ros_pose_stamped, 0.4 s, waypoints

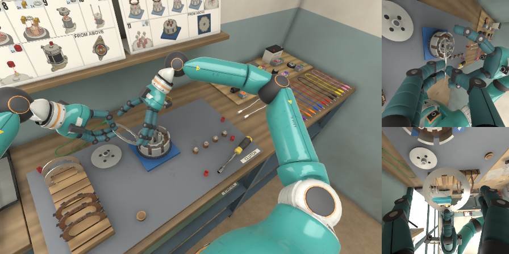R 563 -20 213, -1 70 -71, -100 0 0, 126, tips 0 -75 145, 12 75 146, -12 74 146. L 562 40 235, 1 -70 -71, 2 -71 70, 0, tips 0 8 145, 12 -7 147, -12 -6 146. Base. Camera 130 133 692, 50 -47 -73, -60 -79 9
right_pose: {position: {x: 0.5630, y: -0.0205, z: 0.2133}, orientation: {x: -0.655, y: 0.654, z: 0.269, w: 0.265}}
right_gripper: {position: 0.1261}
right_thumb: {thumb_x: 0.0000, thumb_y: -0.0749, thumb_z: 0.1449}
right_index: {index_x: 0.0115, index_y: 0.0745, index_z: 0.1461}
right_middle: {middle_x: -0.0115, middle_y: 0.0743, middle_z: 0.1464}
left_pose: {position: {x: 0.5621, y: 0.0403, z: 0.2351}, orientation: {x: 0.925, y: 0.010, z: 0.000, w: 0.379}}
left_gripper: {position: 0.0000}
left_thumb: {thumb_x: 0.0000, thumb_y: 0.0079, thumb_z: 0.1448}
left_index: {index_x: 0.0115, index_y: -0.0070, index_z: 0.1467}
left_middle: {middle_x: -0.0115, middle_y: -0.0065, middle_z: 0.1461}
base: {forward: 0.0000, left: 0.0000, turn_left: 0.000}

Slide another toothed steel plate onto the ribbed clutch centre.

right_pose: {position: {x: 0.5625, y: -0.0114, z: 0.2043}, orientation: {x: -0.655, y: 0.654, z: 0.270, w: 0.266}}
right_index: {index_x: 0.0115, index_y: 0.0744, index_z: 0.1462}
right_middle: {middle_x: -0.0115, middle_y: 0.0742, middle_z: 0.1465}
left_pose: {position: {x: 0.5615, y: 0.0401, z: 0.2356}, orientation: {x: 0.925, y: 0.007, z: 0.000, w: 0.381}}
left_thumb: {thumb_x: 0.0000, thumb_y: 0.0007, thumb_z: 0.1413}
left_index: {index_x: 0.0115, index_y: -0.0018, index_z: 0.1449}
left_middle: {middle_x: -0.0115, middle_y: 0.0001, middle_z: 0.1434}
